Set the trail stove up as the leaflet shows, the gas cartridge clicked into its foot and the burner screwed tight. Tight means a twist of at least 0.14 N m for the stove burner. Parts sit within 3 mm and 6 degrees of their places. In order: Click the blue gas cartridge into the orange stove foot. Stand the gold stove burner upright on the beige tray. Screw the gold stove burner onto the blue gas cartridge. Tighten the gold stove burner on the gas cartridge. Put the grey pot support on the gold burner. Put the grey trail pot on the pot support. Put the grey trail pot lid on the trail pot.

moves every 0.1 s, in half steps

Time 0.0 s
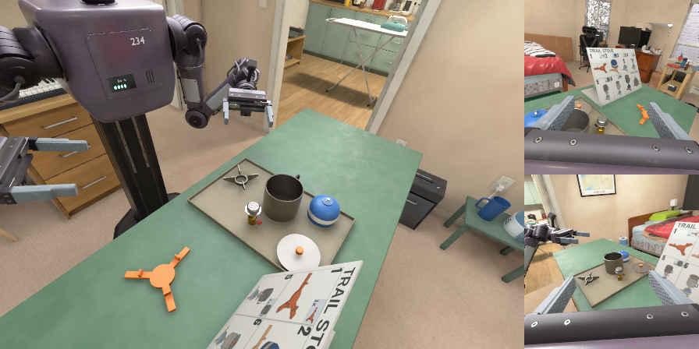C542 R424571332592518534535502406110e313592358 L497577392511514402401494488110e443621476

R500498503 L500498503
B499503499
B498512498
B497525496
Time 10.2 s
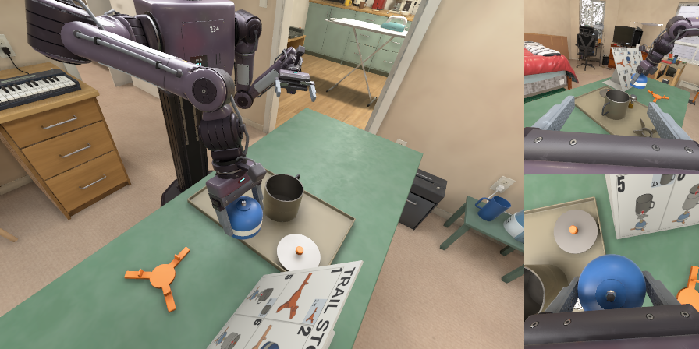C542 R496609333525594477431500427089e410527373 L535577440502514401400494497110e488621528

R403528455499518501500
R405530456500516500500
R406532455500516500500
R406532455500518500500
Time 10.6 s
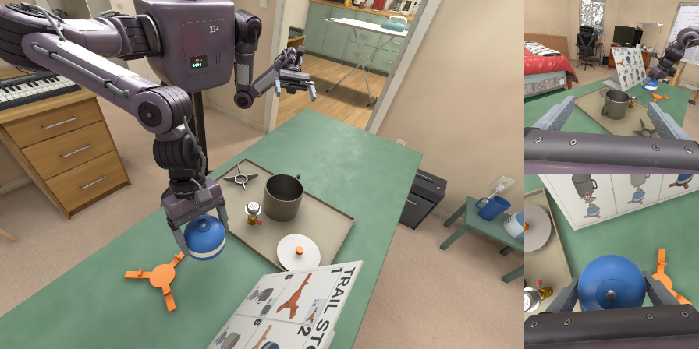C542 R475616323522594473422500437089e395531372 L534577440502514401400494497110e488621528

R409532458500518500500e457514503
R414532461500516500500
R428526468500514500500
R443522476499512501500
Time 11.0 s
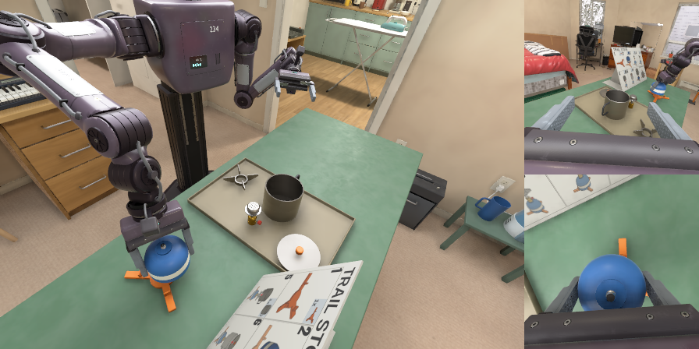C542 R457623314518594471415501447089e385535373 L534577440503514401400494497110e488621528

R470510487
hold
R501496504500500500500
R501496504
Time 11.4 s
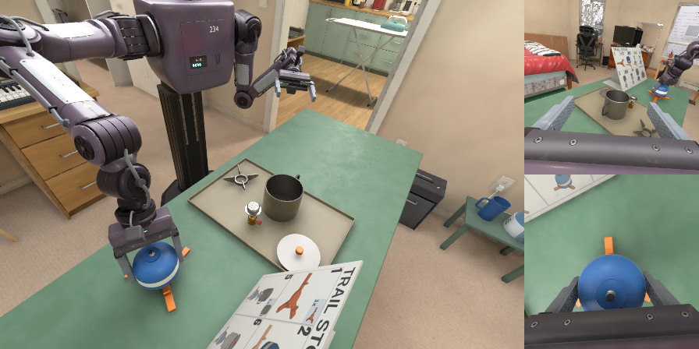C542 R453625312517594470414500449089e383536373 L535577440503514401400494497110e488621528

R500498503
R501510501
R501524501e509520495
R500528503
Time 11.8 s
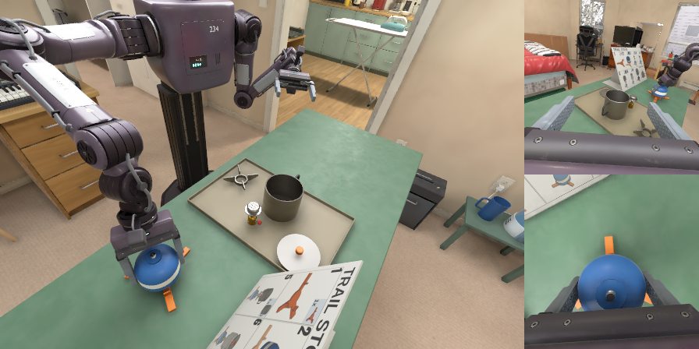C542 R453628311517594471414500449089e384538373 L534577440503514401400494497110e488621528

R498524504
R500516503
R500512503
R500516503
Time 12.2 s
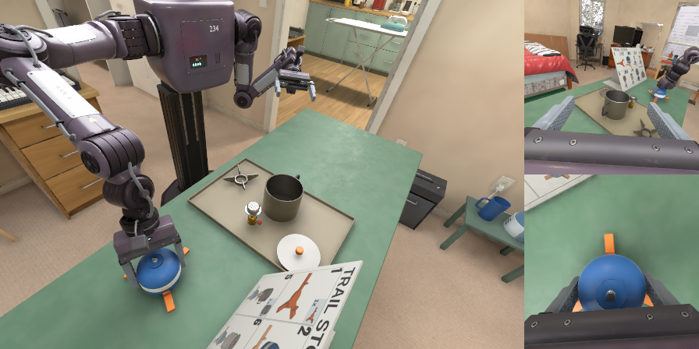C542 R453632311517594470414500449089e385540372 L534577440503514401400494497110e488621528

R500520503
R500526503
R500530503
R500530503
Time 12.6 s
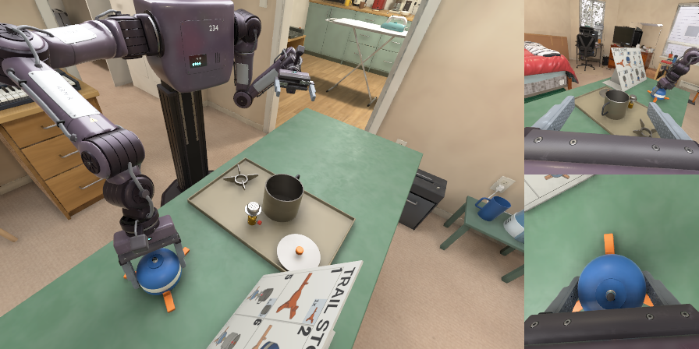C542 R453632311517594470414500449089e385540372 L534577440502513401400494497110e488621528

hold
hold
R498516504
R498500504
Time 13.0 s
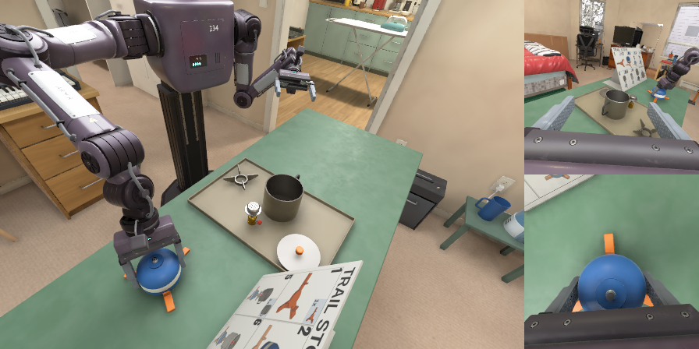C542 R453632311518594469414500449089e385540372 L535577440503514401400494497110e488621528

R501490504
R501482504
R500482506
R497488505
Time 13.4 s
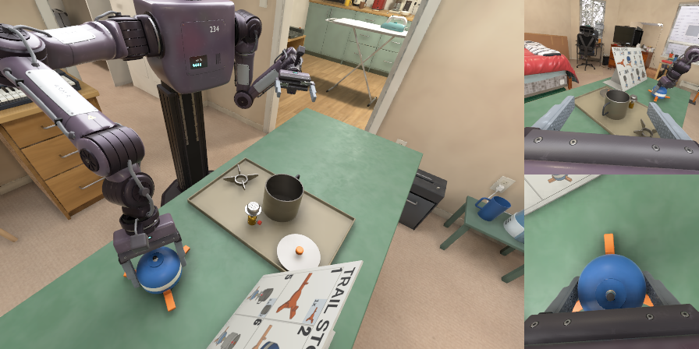C542 R454630311517594471414500449089e384539373 L535577440503514401400494496110e488621528

hold
hold
hold
hold
R501494504
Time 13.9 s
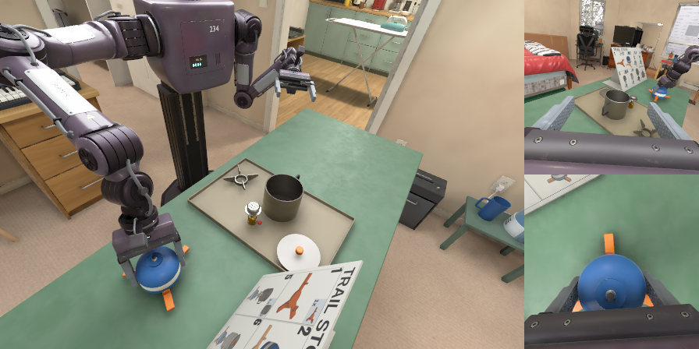C542 R453630311517594471414500449089e384539373 L535577440503514401400494497110e488621528

R500492506
R500494506
hold
hold
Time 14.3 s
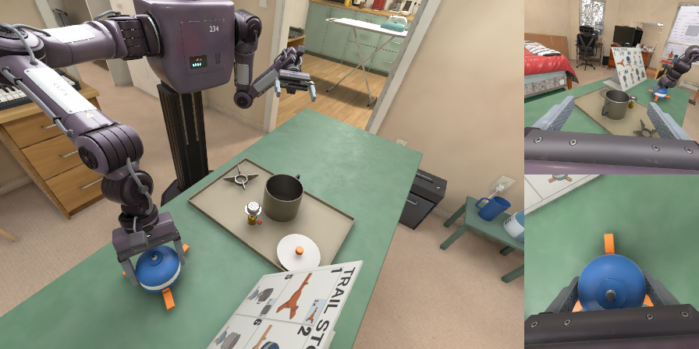C542 R453630312517594470414500449089e384539373 L534577440503514401400494497110e488621528

R500504503
R500508503
R500508503
R500504503
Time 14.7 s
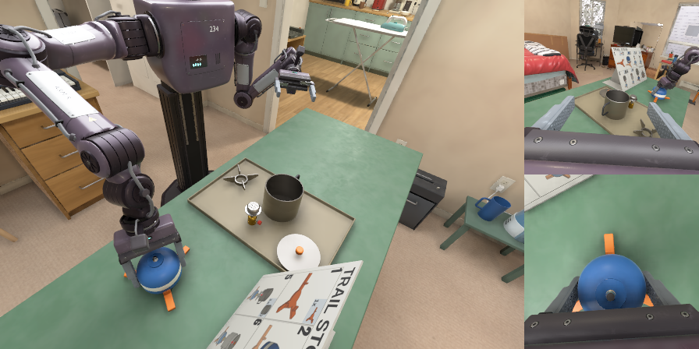C542 R453632312517594471414500449089e384540373 L534577440503514401400494497110e488621528

R500500503
hold
R500498503
hold
R500500503500500500521
hold
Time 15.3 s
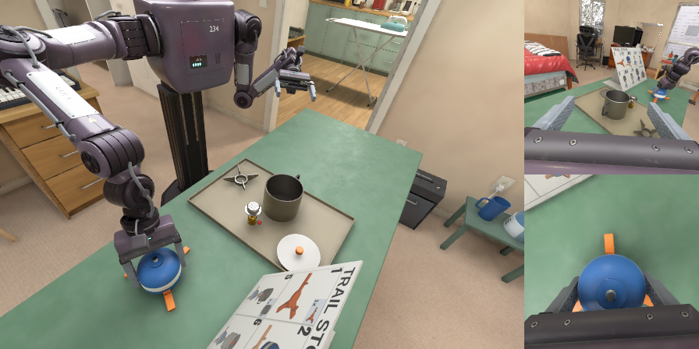C542 R453632312518594470414500449089e384540373 L534577440503514401400494497110e488621528

R500498503
hold
hold
hold
hold
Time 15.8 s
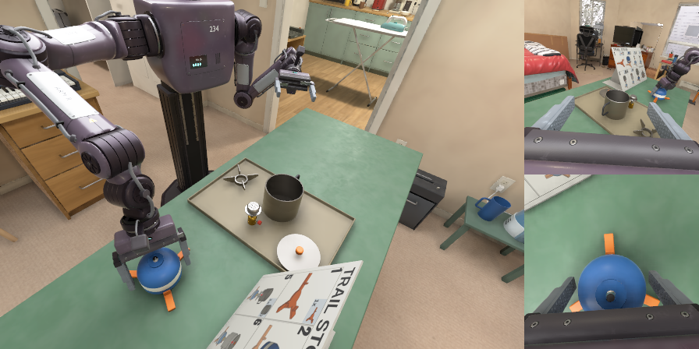C542 R453632312517594470414500449110e384540373 L534577440503514401400494497110e488621528

hold
R498468504
R498436510
R505416520503496503500
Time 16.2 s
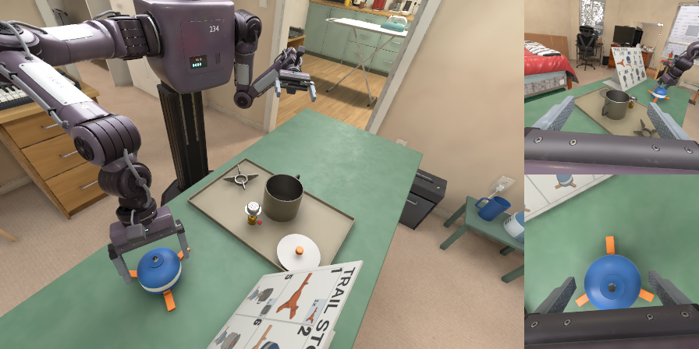C542 R453623313517594471414500449110e382538373 L534577440503514401400494497110e488621528

R518416529505490506500
R544436546507484510500e541462495
R565462563509480513500
R575478569511478515500
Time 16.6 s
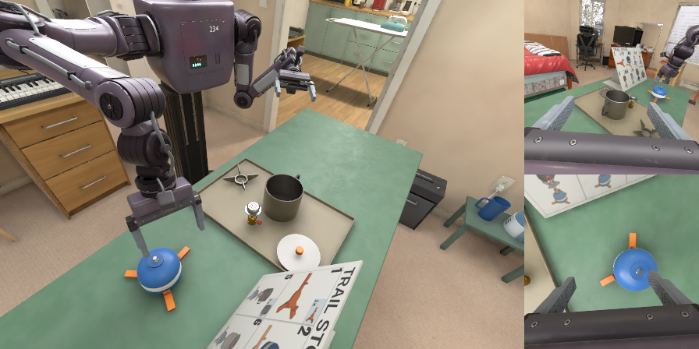C542 R464612324513597478421497438110e388531373 L535577440503514401400494497110e488621528

R577486571511478515500
R577492571511478512500
R575494572512478511500
R575496572512478511500e593476511
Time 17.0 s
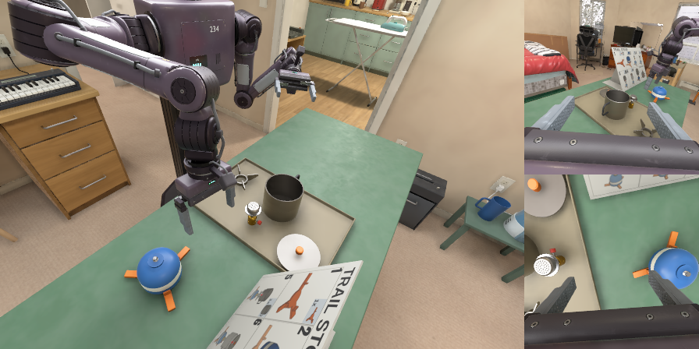C542 R481610339507599488433496426110e406528372 L534577440503514401400494497110e488621528

R578498569511478509500e597474518
R576498566511478509500e594488521
R569502565511480509500e588498523
R559502554510482505500e575492527
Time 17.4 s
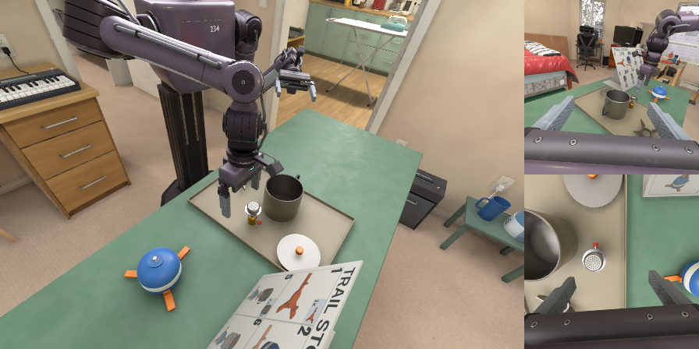C542 R497611353501600497446498416110e425524376 L535577440503514401400494497110e488621528

R544502541508486503500e561492526
R524498524504492502500
hold
hold
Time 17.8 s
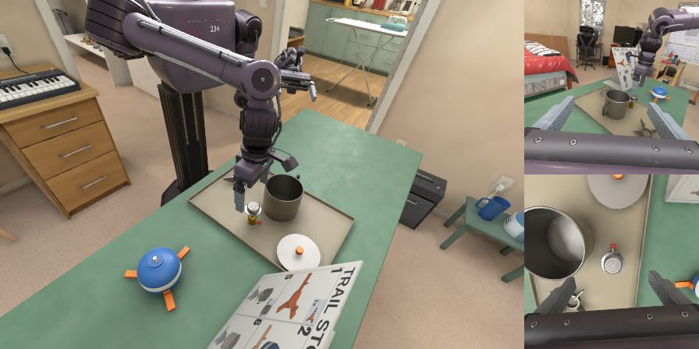C542 R502611357500600500451500413110e433523380 L535577440503514401400494497110e488621528

hold
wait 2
R497500500
hold
hold
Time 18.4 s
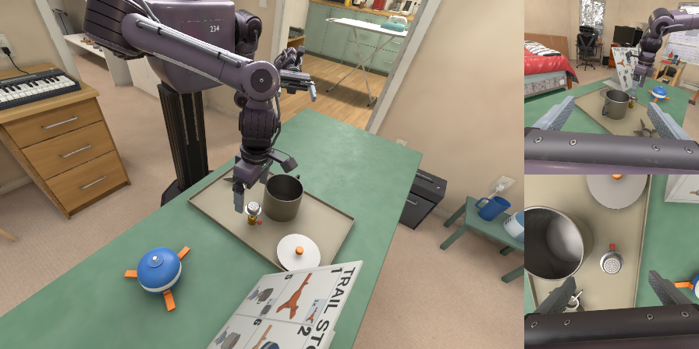C542 R502611357500600500451500413110e433523380 L535577440503514401400494497110e488621528

R496498501
hold
hold
R499498501500500500460
R499498501500500500460
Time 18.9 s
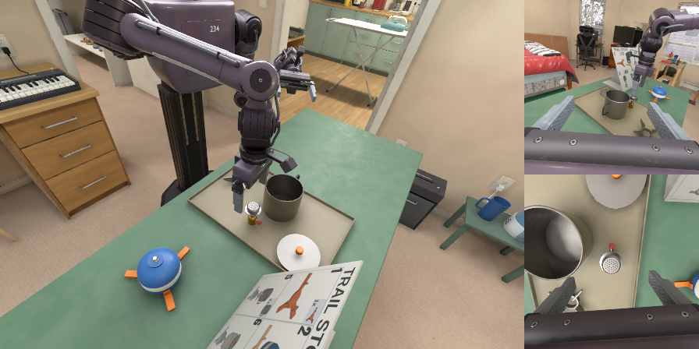C542 R502611357500600500451500413110e433523380 L535577440503514401400494497110e488621528

R499500501500500500460
R499500501500500500460
R499498501500500500464
R497498503
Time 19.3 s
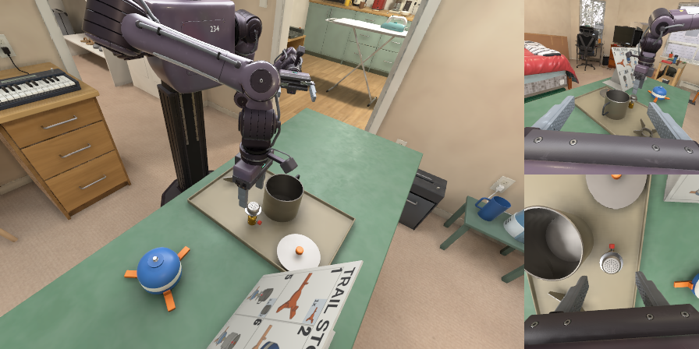C542 R502611357500600500451500413070e433523380 L535577440503514401400494497110e488621528

hold
hold
hold
hold
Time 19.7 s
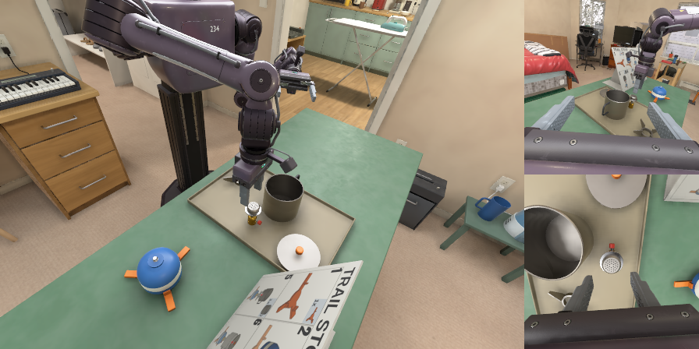C542 R502611357500600500451500413055e433523380 L535577440503514401400494497110e488621528

R500512500
R503538497
R504552496
R507550496
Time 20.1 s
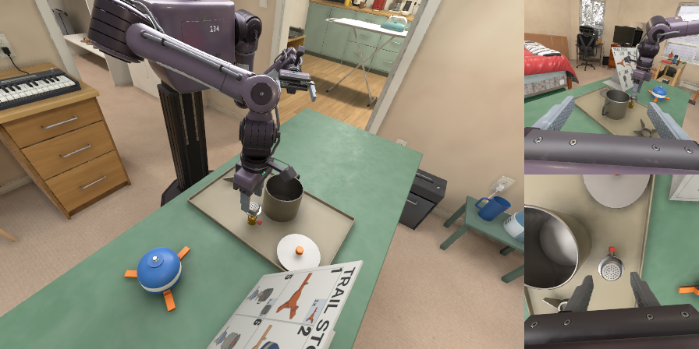C542 R502618356500600500451500413055e435527379 L535577440503514401400494497110e488621528

R504532499
R501512501
hold
hold
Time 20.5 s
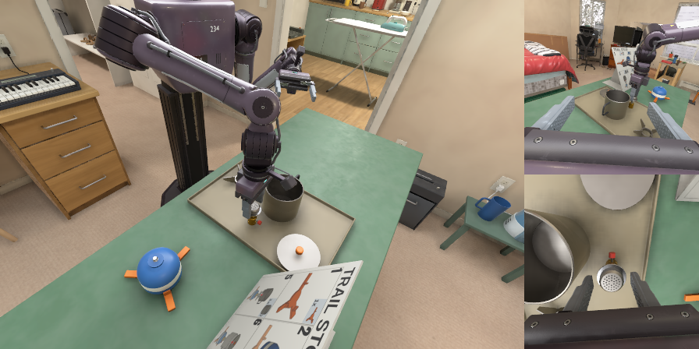C542 R503622355500600500451500413055e436529379 L535577440503514401400494497110e488621528

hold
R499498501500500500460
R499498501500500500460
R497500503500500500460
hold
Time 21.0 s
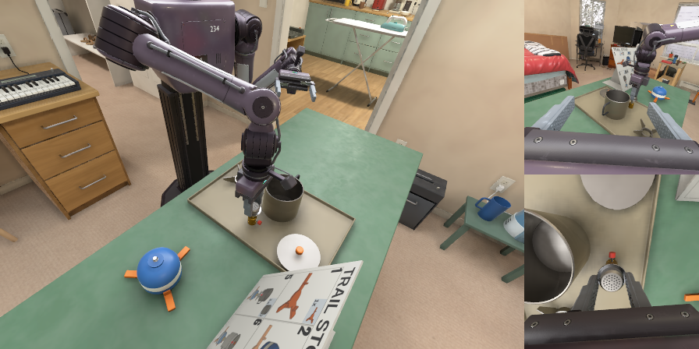C542 R503622356500600500451500413035e436529379 L535577440503514401400494497110e488621528

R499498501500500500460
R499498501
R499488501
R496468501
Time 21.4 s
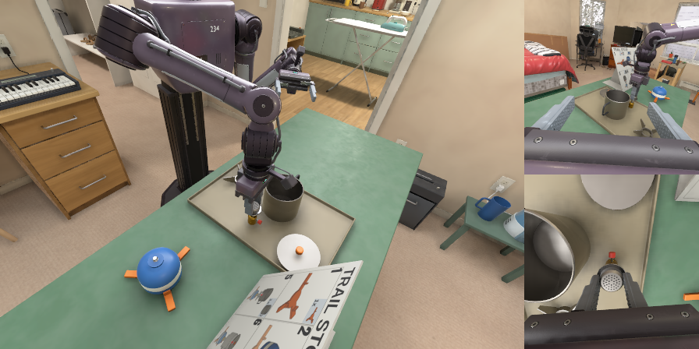C542 R503621355500600500451500413034e436529379 L535577440503514401400494497110e488621528

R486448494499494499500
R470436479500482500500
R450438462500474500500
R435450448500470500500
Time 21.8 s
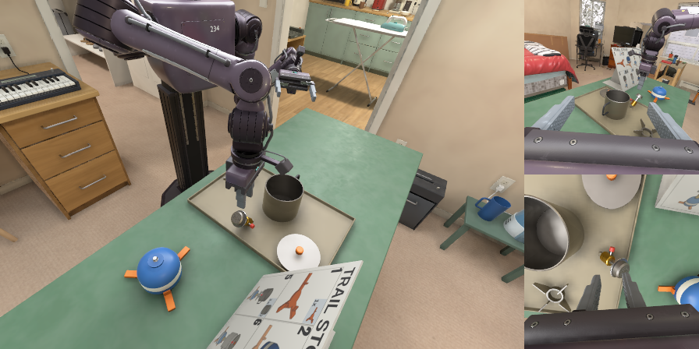C542 R496608349500600500464500407024e430522379 L535577440503514401400494497110e488621528

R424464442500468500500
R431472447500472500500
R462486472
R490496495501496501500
